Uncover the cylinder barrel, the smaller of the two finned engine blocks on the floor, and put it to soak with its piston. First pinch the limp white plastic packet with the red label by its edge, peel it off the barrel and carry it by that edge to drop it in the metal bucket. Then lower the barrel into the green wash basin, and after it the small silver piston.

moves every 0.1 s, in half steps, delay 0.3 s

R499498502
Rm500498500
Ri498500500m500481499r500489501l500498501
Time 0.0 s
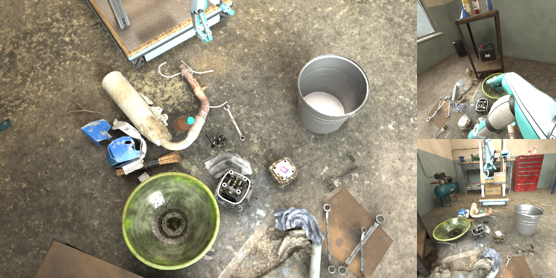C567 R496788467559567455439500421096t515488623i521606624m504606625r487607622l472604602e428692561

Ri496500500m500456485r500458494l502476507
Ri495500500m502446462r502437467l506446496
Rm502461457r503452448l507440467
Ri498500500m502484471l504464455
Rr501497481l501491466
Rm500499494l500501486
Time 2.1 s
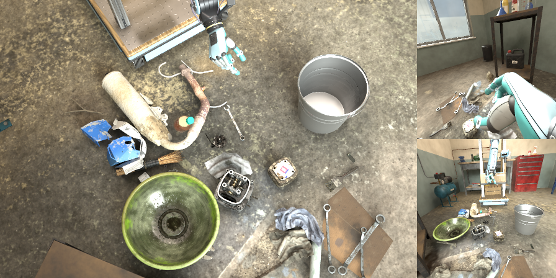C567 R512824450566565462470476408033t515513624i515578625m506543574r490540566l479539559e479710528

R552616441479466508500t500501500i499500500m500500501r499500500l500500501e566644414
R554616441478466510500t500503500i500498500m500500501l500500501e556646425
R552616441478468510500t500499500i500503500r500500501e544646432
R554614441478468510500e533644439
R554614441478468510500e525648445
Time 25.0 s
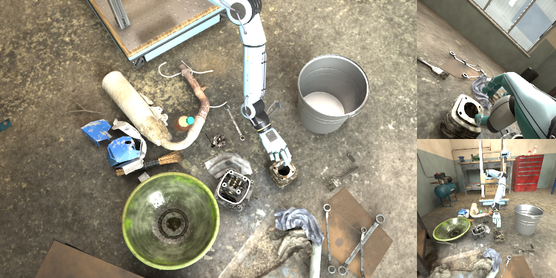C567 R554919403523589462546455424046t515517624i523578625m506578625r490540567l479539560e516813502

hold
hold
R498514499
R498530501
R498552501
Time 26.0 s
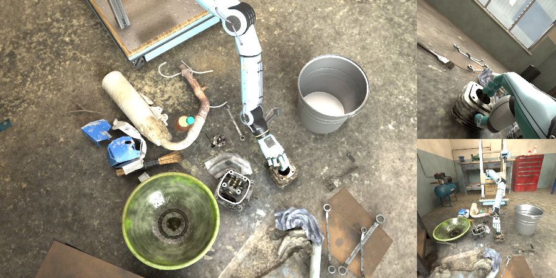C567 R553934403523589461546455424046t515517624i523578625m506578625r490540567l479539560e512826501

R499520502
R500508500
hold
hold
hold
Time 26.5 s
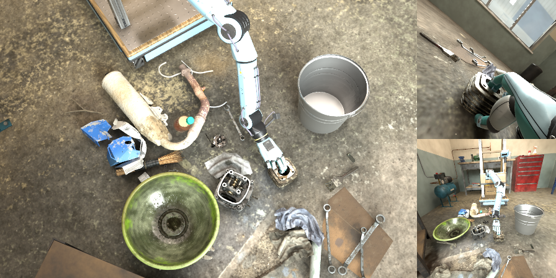C567 R553943403524589461546455424046t515517624i523578625m506578625r490540566l479539560e508836500

Rt500503500i500497500m500497500
Rt500504500i500496500m500495500
Rt500504500i500496500
Rt500503500i500496500m500495500
Rt500503500i500496500m500495500
Rt500503500i500496500m500495500
Rt500499500i500496500m500495500
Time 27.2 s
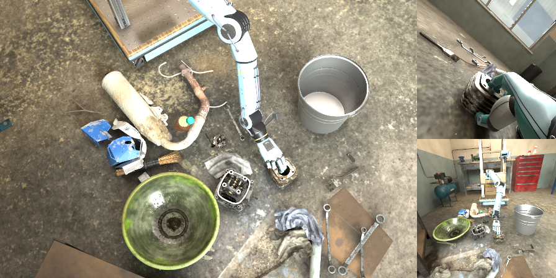C567 R553943403523589461546455424038t515520624i523573625m506573625r490540566l479539560e508836501

Ri500496500m500495500
Ri500501500m500495500
Rt501512498i500495499m500495498r500500499l500500499
Rt502526493i499489497m500490495r500500497l500500497
Rt503535488i498484495m499485492
Rr500500497l501501497
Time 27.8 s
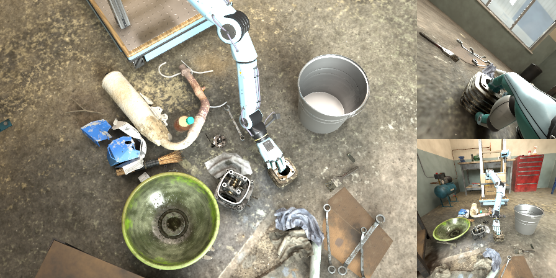C567 R553943403523589461546455424031t515521624i523569625m506565626r490540566l479539560e508836500

Rt503533488i499486496m499483492r500500497
Rl501501498
Rr500500497l500500498
hold
Ri499487496r500500497l500500498
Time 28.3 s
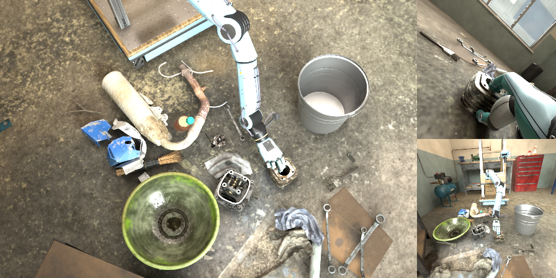C567 R553943403523590462546456423025t515525624i523564624m507565625r490540562l479540555e508836500

R502496501
R500486500r500501497l500501498e509498511
R500474500e515484511
R501454502
R502430501i499488497r499501499l500501499
R504398499
R500370500
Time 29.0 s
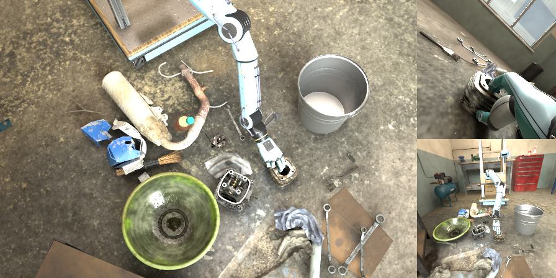C567 R553942403522590463547457423025t515524624i523563624m507565625r490541557l478541552e509835501

R496352501494500498500
R488348498t503535487i498485495m499482493r500501499
R463388491499504502500t501512495m500494499
R446400479500508500500t498482508i501507503m500510506r500500502l501499502e500406494
R451436481t498485507i500504502m500507505r500498510l501497509e496444493
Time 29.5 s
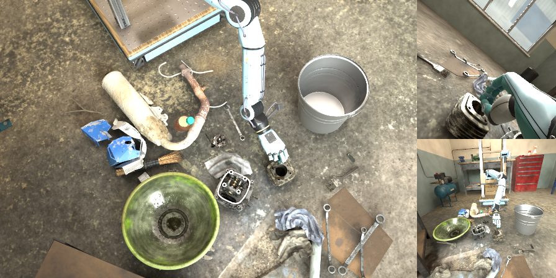C567 R553919403524589461546454424000t517548617i523556622m506551619r490542556l478542551e516815502

R470466489t498491506i500500502m500502505r500498510
Rt499502501m500498501
Rt499505500i500495500m500495500
R500498500t500505500i500494500m500496500
R501502502t500497500i500502500m500505500
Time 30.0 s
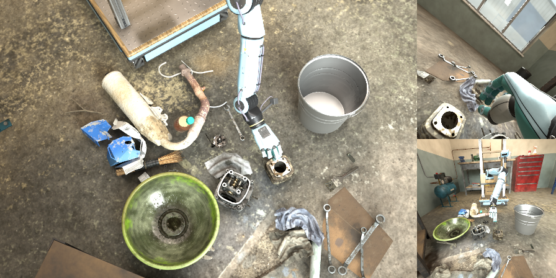C567 R545903400522589460544454423006t515536624i524558626m506555626r490540565l479539559e517797501

R508514509502504501500t500492500i500507500m500510500
R514530515506506502500t500489500i500512500m500512500
R523548522510510503500t500488500i500511500m500511500
R524560524509512505500t500488500i500511500m500511500
R524566524509512505500t500488500i500510500m500511500
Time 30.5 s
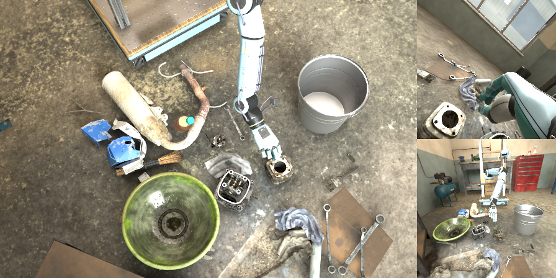C567 R546905401522589460543455422009t515535624i524559626m506560625r490540566l479539560e517798501

R519564520507510504500t500491500i500509500m500509500
R514560515506506502500t500494500
R507554511504504501500
R503546505
R501534502
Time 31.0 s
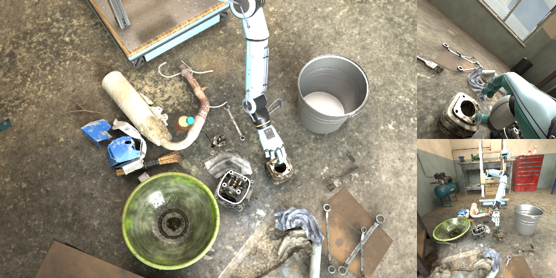C567 R550918405516592465538461416043t515518624i524576626m506576625r490540566l479539560e519807505

hold
hold
R500500500
R500498500
hold
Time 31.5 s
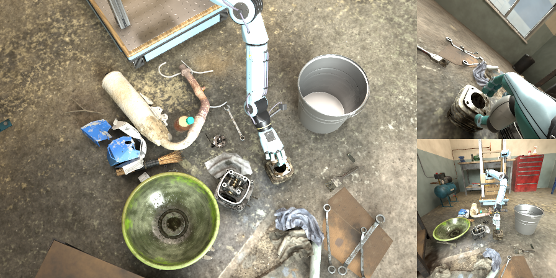C567 R551927406515593466537463415046t515516624i524577626m506577625r490540566l479539560e519816506

hold
R500506500
R501520502
R501538502
R503550505e491560510
R501554502
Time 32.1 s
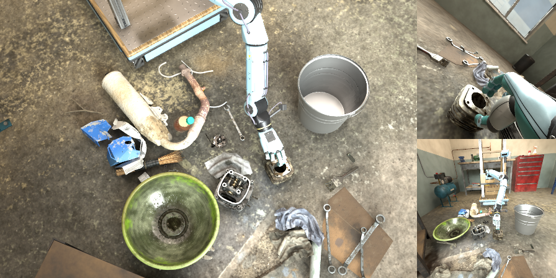C567 R551927406515593466537462415046t515516624i524577626m506577625r490540566l479539560e519816506

R501552502
R500542500
R500534500
R500520500
hold
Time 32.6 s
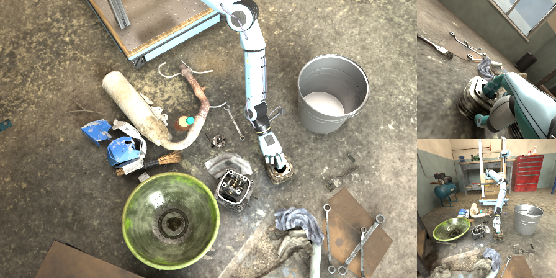C567 R551938407515593466537463415046t515516624i524577626m506577625r490540566l479539560e516828507

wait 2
Rt500501500i500499500m500499500
Rt500505500i500495500m500496500
Rt500506500i500494500m500495500
Ri500494500m500495500
Rt500504500i500494500m500495500
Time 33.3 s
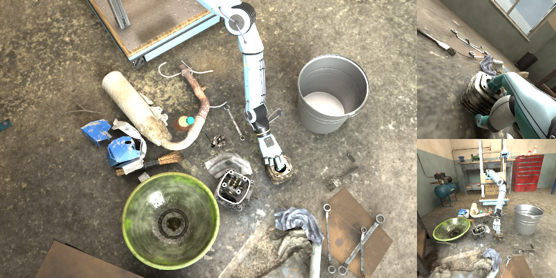C567 R551942407515593466537462415045t515517624i524577626m506577625r490540566l479539560e514833507

Rt500504500i500494500m500495500
Rt500504500i500494500m500495500
Rt500499500i500499500m500495500
Rm500495500
Rm500497500
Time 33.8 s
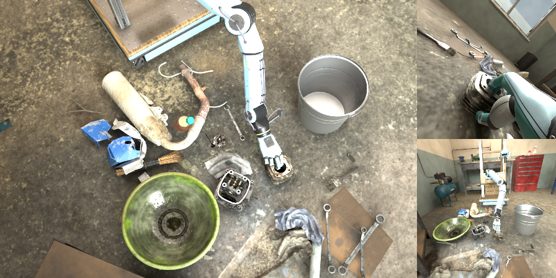C567 R551942407515593466537462415030t515523625i524567626m506568625r490540566l479539560e514833507

Rt501512498i499493498m500496498r500500499l500500499
Rt502525493i498486496m499490495r500500497l500500497
Rt504536487i498481494m499484492
Rm499484492r500500497l501501497
Rm499483492r500500497
Rt503534487l501501498
Rr500500497l500500498
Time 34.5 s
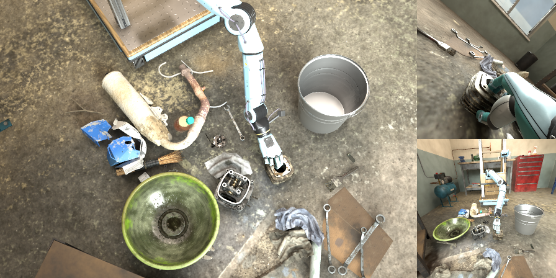C567 R551942407515593466537463415024t515525624i523564625m506564625r490540564l478539557e514833507

hold
Rr500501497l500500498
hold
R500492500r500501498l500501498
R500490500
R500484500
R502478501r500501499l500501499
R502470501
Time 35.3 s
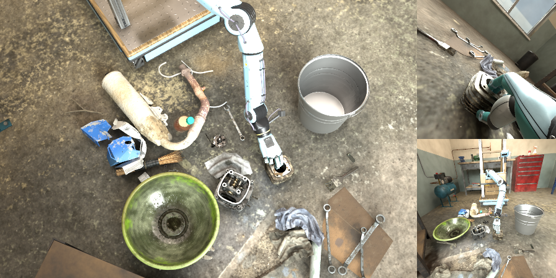C567 R551942407515593467537463415024t515525624i523564625m506564625r490541558l478541552e514832507

R502464501
R502460499
R502462501
hold
R499468502
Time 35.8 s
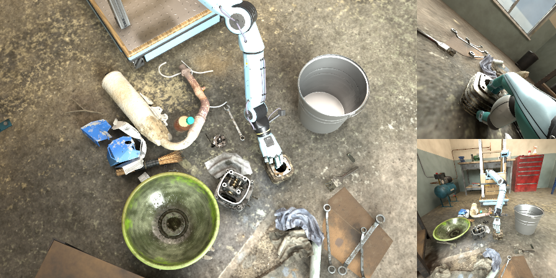C567 R551940407515593467537464414024t514524624i523563625m506564626r490542556l478542551e515830507

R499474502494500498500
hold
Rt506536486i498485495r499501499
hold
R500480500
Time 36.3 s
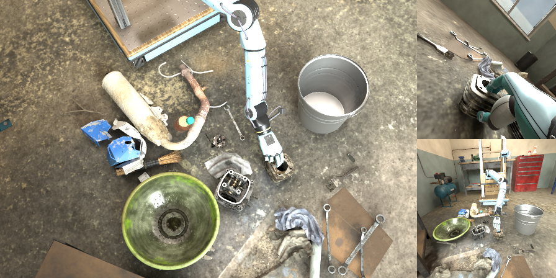C567 R551936407515593467537464415025t513524624i523563625m506565626r490542556l478542551e517825507

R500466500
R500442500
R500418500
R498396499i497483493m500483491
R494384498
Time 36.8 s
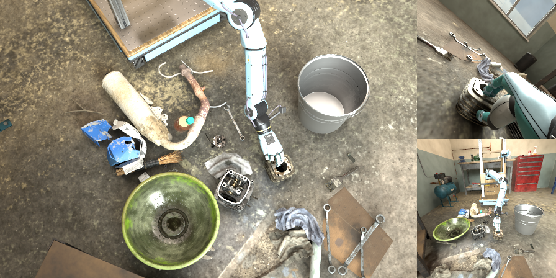C567 R551935407515593466537463415024t515525624i524563626m505565626r489543556l478542551e517824507

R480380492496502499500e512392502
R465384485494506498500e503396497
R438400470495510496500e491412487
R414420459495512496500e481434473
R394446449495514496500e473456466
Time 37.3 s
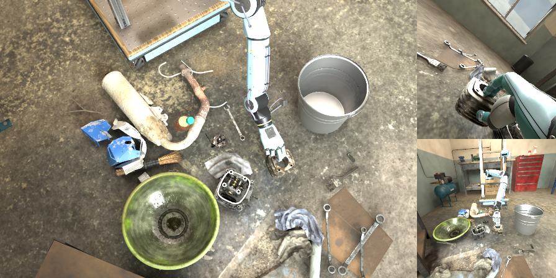C567 R550916407515593466537463415025t515525624i523564626m506565626r489543556l478542551e520805507

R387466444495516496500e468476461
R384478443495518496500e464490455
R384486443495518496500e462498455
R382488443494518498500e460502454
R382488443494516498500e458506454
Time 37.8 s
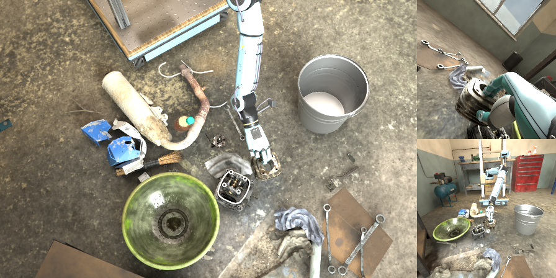C567 R532903398513592464529461412025t515525624i523564626m506565626r489543556l478542551e516792500

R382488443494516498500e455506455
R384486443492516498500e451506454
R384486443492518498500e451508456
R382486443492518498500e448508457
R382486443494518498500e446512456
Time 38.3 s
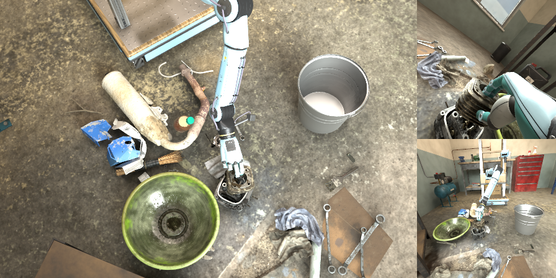C567 R507903385509592461517460410025t515525624i523564626m506565626r489543556l478542551e506793489

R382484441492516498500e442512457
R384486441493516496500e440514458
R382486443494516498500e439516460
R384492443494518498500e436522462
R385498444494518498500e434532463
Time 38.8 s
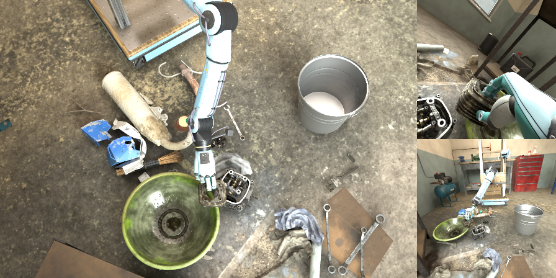C567 R482903372505591459505459409025t515525624i523564626m506565626r489543556l478542551e494795478

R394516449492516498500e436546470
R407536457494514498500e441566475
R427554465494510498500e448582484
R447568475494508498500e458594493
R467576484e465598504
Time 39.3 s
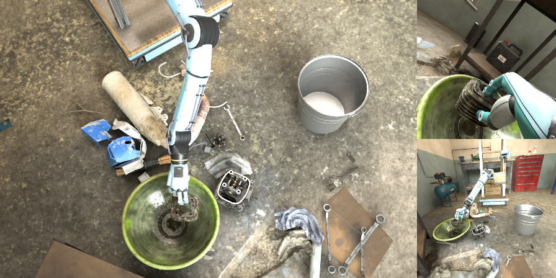C567 R457905359501590457493457410025t515525624i523564626m506565626r489543556l478542551e478801469

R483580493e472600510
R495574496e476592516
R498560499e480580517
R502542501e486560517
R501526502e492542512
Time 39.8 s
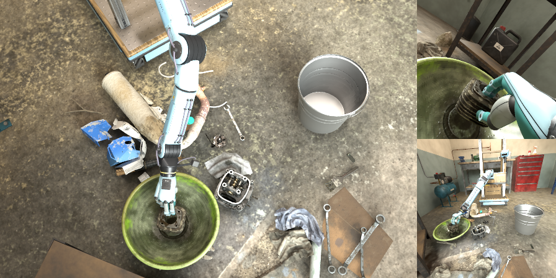C567 R446921353500590457487457411025t515525624i523564626m506565626r489543556l478542551e467821466

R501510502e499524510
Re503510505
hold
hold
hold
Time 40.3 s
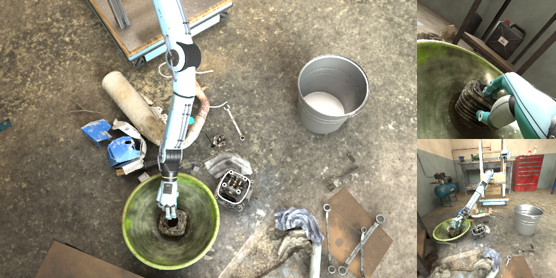C567 R445933353500590457487457411025t515524624i523564626m506565626r489543556l478542551e463834469

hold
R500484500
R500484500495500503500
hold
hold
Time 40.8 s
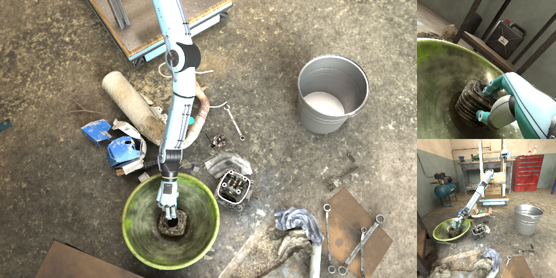C567 R445934353500590456487457411025t515524624i523564626m506565626r489543556l478542551e463835469

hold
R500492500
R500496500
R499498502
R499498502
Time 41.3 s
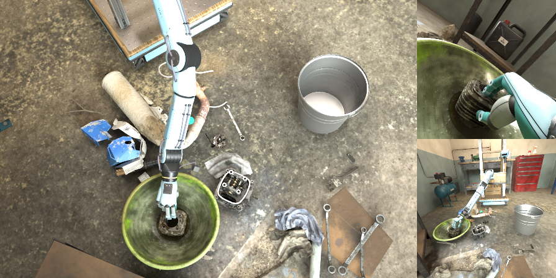C567 R445933353499590456488456411025t515524624i523564626m506565626r489543556l478542551e463835469

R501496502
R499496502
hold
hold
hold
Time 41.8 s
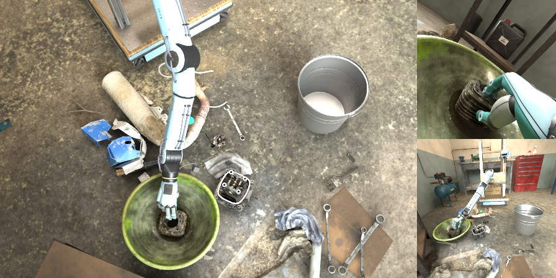C567 R445935353499590456488456411025t515524624i523564626m506565626r489543556l478542551e462837470

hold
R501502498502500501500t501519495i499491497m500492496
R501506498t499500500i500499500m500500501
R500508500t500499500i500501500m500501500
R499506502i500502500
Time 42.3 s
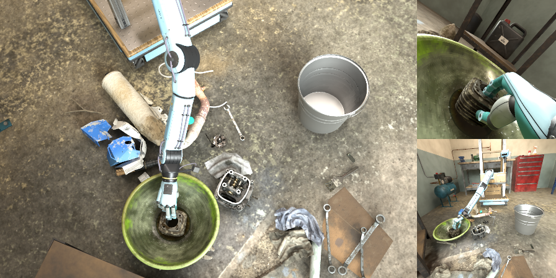C567 R445936353499590456488456411024t516524624i523563625m506565626r489543556l478542551e462838470

Rt500501500m500502500
R499504504t500499500i500501500
Rt500496500i500505500m500505500r500500501
Ri500507500m500505499r500499502l500500503
Rt500500499i501505500r500498506l501498505
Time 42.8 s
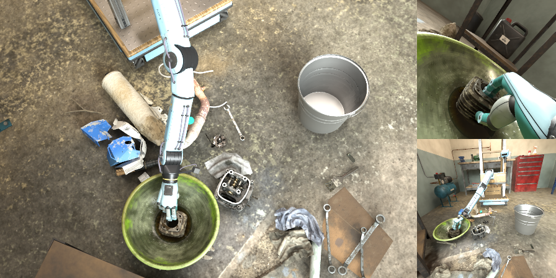C567 R445937353499590456488457411029t515522625i523565625m506566626r489543556l478542551e460840470

Rt500502500r500499504l501497506
Rt500503500i501500500r500499506l500499503
Rr500499505l500500502
Rr500499503l501500502
Rr500500502l501500502
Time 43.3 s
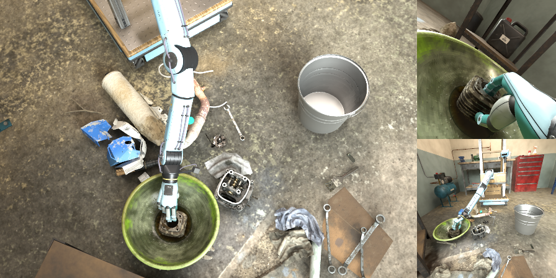C567 R445938353499590456488457411037t515520624i523572626m506572625r490541561l478540556e460840470

hold
Rl500499501
hold
hold
R501498502
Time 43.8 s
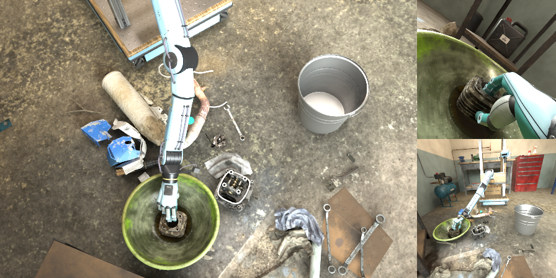C567 R445938353499590456488457411035t515522624i524572626m506572625r490540566l479540559e460840470

hold
hold
hold
R500480500t500498500i500502500m500502500
R500460500t500495500i500505500m500505500
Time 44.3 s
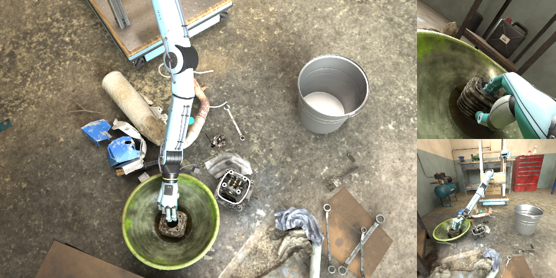C567 R445938353499590456488457411035t515522624i524572626m506572625r490540566l478539559e460840470

R501428498t500492500i500508500m500508500e536430486
R500406500t500490500i500510500m500510500
R496384505501504498500t500491500i500508500m500508500
R490374514501508498500i500505500m500505500
R474380532501518498500
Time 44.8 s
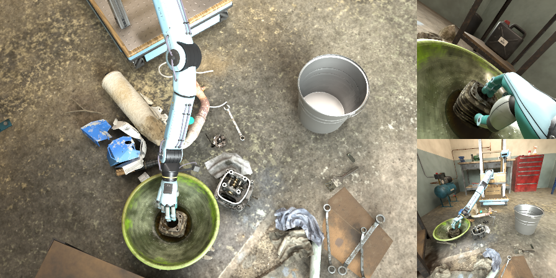C567 R445931353499590456488456411048t515516624i524578626m506579626r490540566l478539559e463834469

R459398550502528499500
R446430567503538497500
R439456575503542497500e566458529
R434478578503546497500
R434486580503546497500
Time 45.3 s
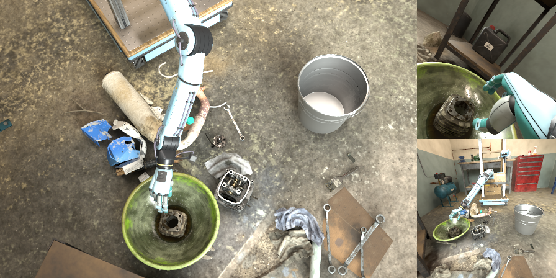C567 R440907359495590457477457413061t515509624i524585626m506585626r490540566l478539559e474808467

R432488578503548497500
R432490579503548497500
R432498579504548499500
R435510576504546499500
R445536565502540499500
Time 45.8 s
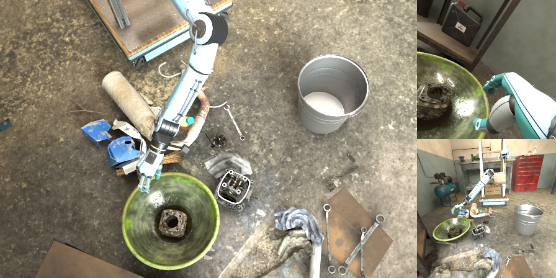C567 R426903376485591462448460424061t515509624i524585626m506585626r490540566l478539559e487802473

R457562552501532498500
R474578532501520498500
R486578517
R494560506
R499542504
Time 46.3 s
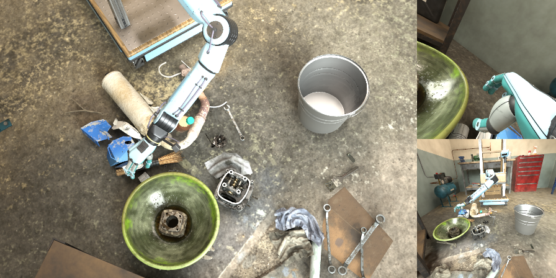C567 R414910390476592470428463442061t515509624i524585626m506585626r490540566l478539559e496816482

R499522502
hold
hold
hold
hold
